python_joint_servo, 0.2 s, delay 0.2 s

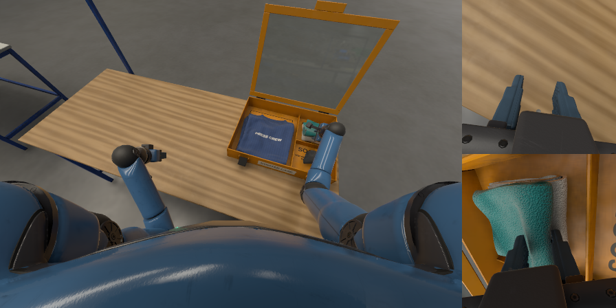R joints 28 25 76 6 -68 79, 641 -495 66, 52 -17 -84, -79 26 -55, 33. L joints 25 -3 133 13 -102 -19, 449 338 161, 50 0 -86, 1 -100 0, 40. Torso joints 679. Base. Head 0 60. Camera 97 0 788, 50 0 -87, 0 -100 0
right.servo_j([0.496, 0.437, 1.321, 0.106, -1.186, 1.383])
right.gripper.move(0.033)
left.servo_j([0.442, -0.054, 2.323, 0.219, -1.779, -0.332])
left.gripper.move(0.040)
torso.move(0.679)
base.move(0.000, 0.000, 0.000)
head.move(0.001, 1.048)

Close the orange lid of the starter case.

right.servo_j([0.496, 0.430, 1.340, 0.105, -1.199, 1.384])
head.move(0.003, 1.046)
